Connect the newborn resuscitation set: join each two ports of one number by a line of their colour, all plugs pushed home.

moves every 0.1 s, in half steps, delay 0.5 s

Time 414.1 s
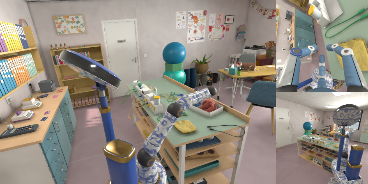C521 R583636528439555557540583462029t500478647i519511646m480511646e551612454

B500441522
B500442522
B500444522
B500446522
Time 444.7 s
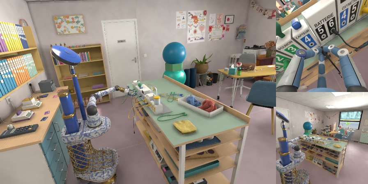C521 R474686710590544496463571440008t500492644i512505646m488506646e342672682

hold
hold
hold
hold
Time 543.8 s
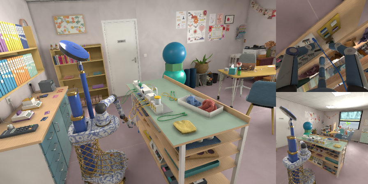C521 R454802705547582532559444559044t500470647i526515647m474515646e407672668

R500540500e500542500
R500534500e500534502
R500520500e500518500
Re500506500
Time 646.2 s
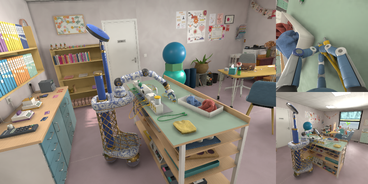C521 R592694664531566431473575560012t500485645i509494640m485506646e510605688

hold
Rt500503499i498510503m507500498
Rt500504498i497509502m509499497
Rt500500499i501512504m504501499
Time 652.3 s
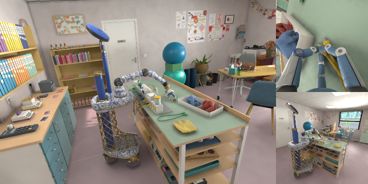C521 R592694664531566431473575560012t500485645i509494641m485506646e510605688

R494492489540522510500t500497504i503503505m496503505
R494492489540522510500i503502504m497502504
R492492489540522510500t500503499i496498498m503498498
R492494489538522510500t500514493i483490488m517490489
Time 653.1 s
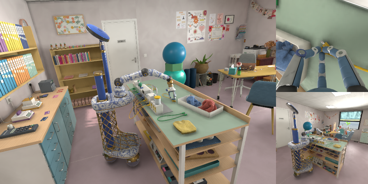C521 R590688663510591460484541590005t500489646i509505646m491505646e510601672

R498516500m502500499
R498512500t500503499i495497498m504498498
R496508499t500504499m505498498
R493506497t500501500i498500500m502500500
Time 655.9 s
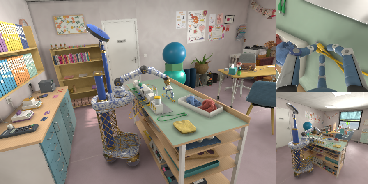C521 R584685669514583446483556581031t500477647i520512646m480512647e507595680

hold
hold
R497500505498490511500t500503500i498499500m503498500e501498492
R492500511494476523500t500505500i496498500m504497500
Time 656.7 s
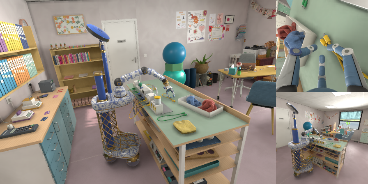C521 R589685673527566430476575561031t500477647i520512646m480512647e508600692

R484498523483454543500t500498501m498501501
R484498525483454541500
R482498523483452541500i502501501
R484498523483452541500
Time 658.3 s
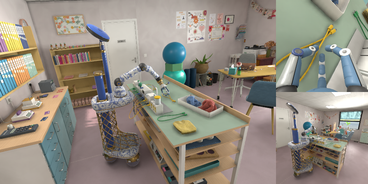C521 R576684692537571439419493442020t500482646i516509646m485509646e503588692

R500500500
hold
hold
hold
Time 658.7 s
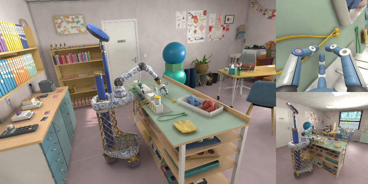C521 R573685697539572443447466422020t500482646i516509646m485509646e502587691

R510508484500506500500
R519516468502512498500
R522522464502512498500
R519522468502510498500
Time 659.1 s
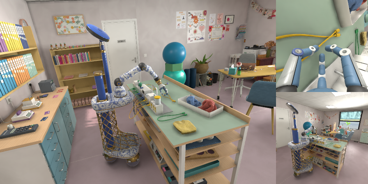C521 R573685697539572443449465421020t500482646i516509646m485509646e503587691

R515520479
R508518489500502498500
R505518491
R503518493
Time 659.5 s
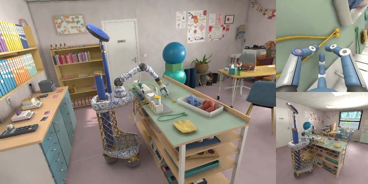C521 R575687694537572441445466423020t500482646i516509646m485509646e504590690

hold
R500504500
Rt500501500i498499500m502499500
Rt500503500i496498500m503498500
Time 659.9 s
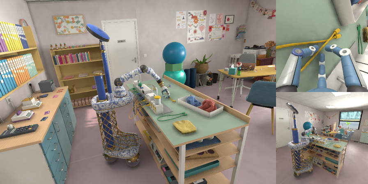C521 R578691689535572440441467426020t500482646i516509646m485509646e506594689

Rt500503501m503498500
Rt500503501i496498500m503498500
Rt500503501i496497500m503498500
Rt500499500i499499500m501499500
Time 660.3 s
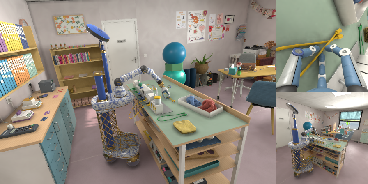C521 R579694688535572440441467426019t500483646i516509646m485509646e507596690

Rt500503498i495497497m505497497
Rt500505498i493496496m506496497
Rt500503499i496497498m504498498
R500500500m503498499
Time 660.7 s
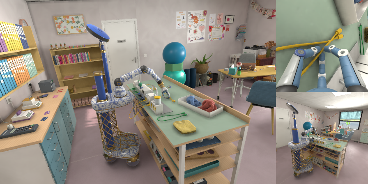C521 R578694688535572440441467426011t500487646i512507646m488507646e507596690

hold
R500502500
hold
hold
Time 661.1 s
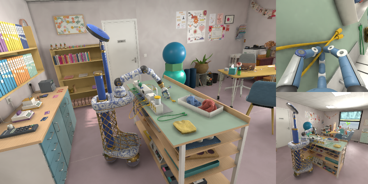C521 R578694688535572440441467426006t500489646i509506646m490506646e507596690

Rt500503499i496497498m504497498
Rt500504499i495497498m505497498
Rt500504498i494496497m506497497
Rt500505498m506496497
R500502498t500506498i493495496m507495496
R500500498502502500500
R500486498503506495500
R501468496505510491500i493495496m507495496
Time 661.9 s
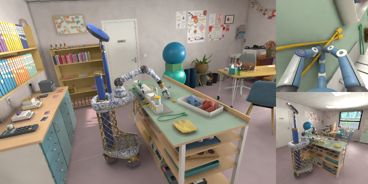C521 R578694688535572440441467426006t500489646i509506646m491506646e507596690

R502450489506512489500t500504498i496497497m505496497
R505436483506514489500t500502499i498498499m503497499e486462478
R507430479507514491500
R505430479507512491500
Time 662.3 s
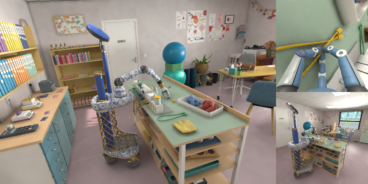C521 R578694688535572440441468426005t500490646i509506646m491506646e507596689

R496432478507514491500m504497498
R484436478505516491500i497498499
R468452479501516496500
R451474484500514500500
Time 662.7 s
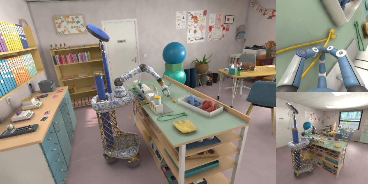C521 R579684686535572440432475431005t500490646i508505646m491506646e504589687

R444496493497510505500
R448514505495506507500t500504498i497498497m505497497
R465530520495500509500t500505498i496498497m506496497
R476540528496494511500t500504498i497498498m505497498
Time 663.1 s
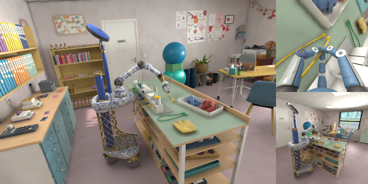C521 R578669681534572440424484437004t500489646i508505646m491506646e499580683

R483544531496490513500i498498499m504497498
R487544531496490513500e518530513
R492542528495490509500e518530511
R494540523497492507500
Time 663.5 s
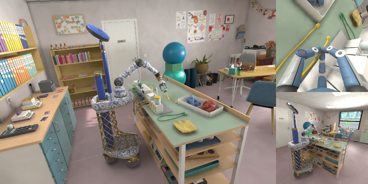C521 R567667679528572436420481443004t500489646i507504646m491506646e495574683

R493538519499494506500
R495536517499494506500
R496534515499494504500
R496536515499494504500
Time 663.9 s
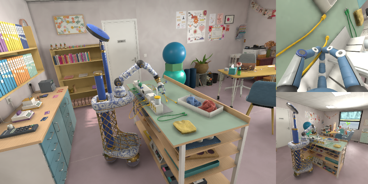C521 R562677686526572436425472439004t500489646i507504646m491506646e499579687

R496534515499496504500
R498530512498496502500
R499518506
hold
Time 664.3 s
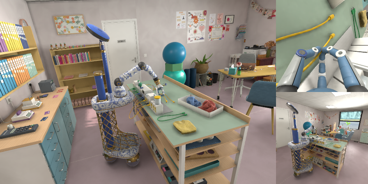C521 R561685690526572436430468436004t500489647i507504646m491506646e502585690

hold
hold
hold
Rt500502499i499499499m503498498
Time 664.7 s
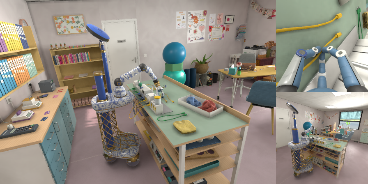C521 R561693693526572435434465434004t500489647i507504646m491506646e504591693

Rt500496499i505503500m497501499
Rt500490500i511506501m491505500
Rt500488500i513507501m489506500
Ri509505501
Rt500493501
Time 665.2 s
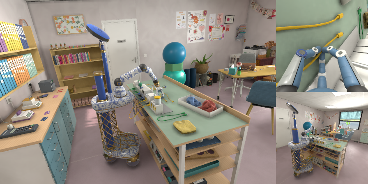C521 R561693693526572436434465434004t500489647i507504646m491506646e504591693

hold
Rt500494502
Rm499500501
Rt500494502
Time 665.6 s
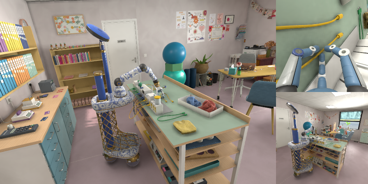C521 R561693693526572436434465434021t500482646i516509646m484509646e504591693

R500500502500500502500
R500498502t500494502
R500492500t500494502
R500480500t500495502
R502468500502502498500t500500501
R505462503501506494500t500503499
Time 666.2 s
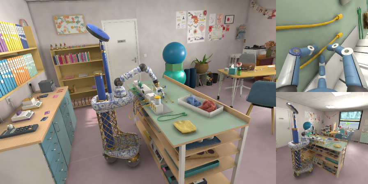C521 R560693693526572436434465434029t500478646i520511646m480512646e504591693

R510462500504518485500t500504499
R519468491509534470500
R523476482514546459500
R527480479515548457500
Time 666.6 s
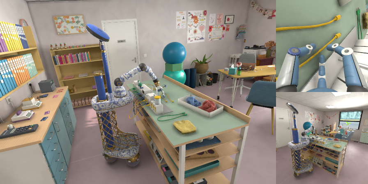C521 R561691693526572436434465434034t500472648i520511646m479512647e503589693

R527486477513548457500
R526490475513548457500e507512495
R526494475513548455500
R526496473513548455500
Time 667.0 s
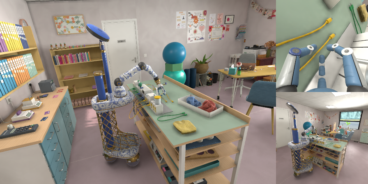C521 R564682692525571435418480447031t500476647i520511646m479512647e502586692

R526496473511546456500
R526498473511546456500
R526502473511546454500
R526504473511546454500
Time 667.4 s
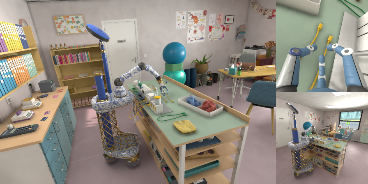C521 R570680687523570433403514481031t500476647i520511646m479512647e502587692

R524506472511546454500
R522508472511544454500
R522510472511544454500
R520514474511544454500
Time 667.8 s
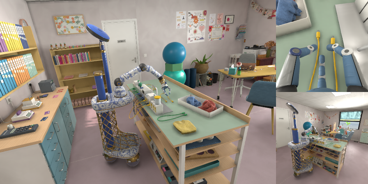C521 R575679681521569430413546518031t500476647i520511646m479512647e504590692

R515516479509538458500
R510514484507530468500
R505508491503518481500
R503502495501506492500
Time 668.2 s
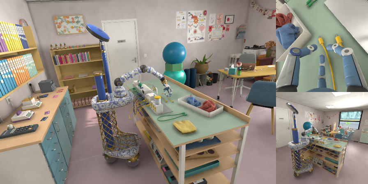C521 R581681675519567428445568549031t500476647i520511646m479512647e506594693

hold
hold
hold
R502512486500502500500
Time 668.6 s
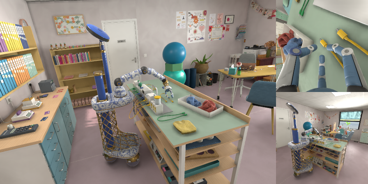C521 R583684671518566427478575563031t500476647i520511646m479512647e508599693

R505524469e509518482
R507526466500502500500e511520478
R505522471500502500500
R503520481
R504516487
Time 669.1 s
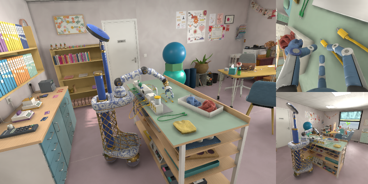C521 R584685670518566427483575563031t500476647i520511646m479512647e508600693

R503516491
R501516492t500503500i498499500m503499500
R501510496t500509500i493496500m508496500
Rt500505500i497498500m504499500
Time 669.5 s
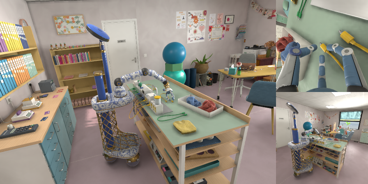C521 R585690664517566427484575564031t500476647i520511646m479512647e510604689

R500504500t500505498i494497498m506497498
R500504500t500506497i491495496m509496496
R500504500t500506497m509496496
hold
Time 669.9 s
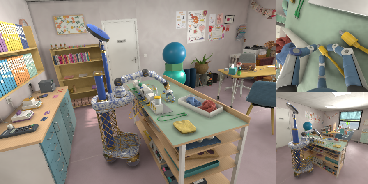C521 R585694661516566426484575564030t500477647i520511646m480511647e510607689

R500502500i492498497
hold
R500502498m508499497
Ri492499497
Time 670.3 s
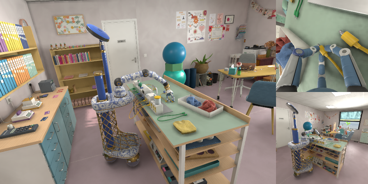C521 R585694661517566427484575564016t500485645i515507646m485507646e511607689

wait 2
R500500500
R500496498
R500480498
R500456500
R498426502t500501500
R496402503496498499500
R494386503489492494500
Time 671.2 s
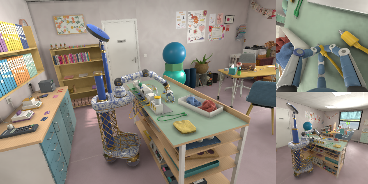C521 R585695661517566427484575564013t500487644i515506645m486506646e511608689

R494380503482488491500
R492378503478486489500e459426511
R493380505476486488500e457432509
R493380505474486488500m509499496
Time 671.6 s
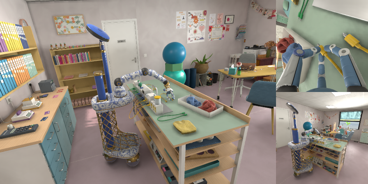C521 R585686661517566427484575564014t500487644i515507646m486506646e509601688

R493380505474486490500i491498496
R493378505476486488500
R492378503476486488500
R492380503474486488500
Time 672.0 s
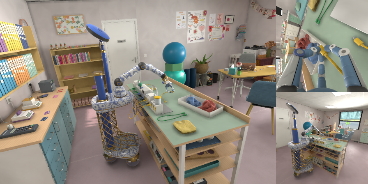C521 R585663662526557422484582555014t500487645i515507646m486506646e501583690

R493380505474486488500
R492380503474486488500
R492380503474486488500e458466489
R492380503474488488500
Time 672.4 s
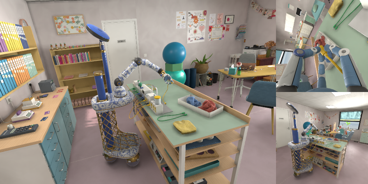C521 R583633663541537417487593535014t500487645i515507646m486506646e490570692

R494380503474488488500
R496380503474488488500
R496382503473488486500
R496392503473488486500
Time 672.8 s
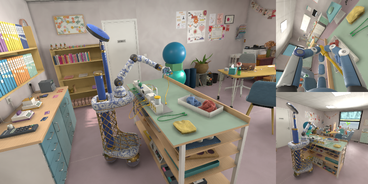C521 R582605664554516417492599515014t500487645i515507646m486506646e479560693

R496406503476488490500
R497422505480490489500
R497434505480492489500
R497440507480492491500m509499496
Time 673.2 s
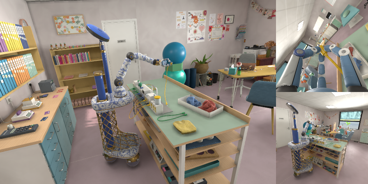C521 R582582665561498421499600497014t500487645i515507646m486506646e470554690

R495442509480492491500
R495440509482492489500
R497438507482492491500
R497424507480492491500
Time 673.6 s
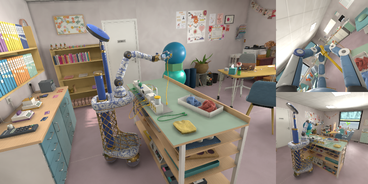C521 R581557666567477429510597478014t500487645i515507646m486506646e464550688

R495406507480492489500
R495398507480492489500
R495398507480492489500
R493396507478492489500
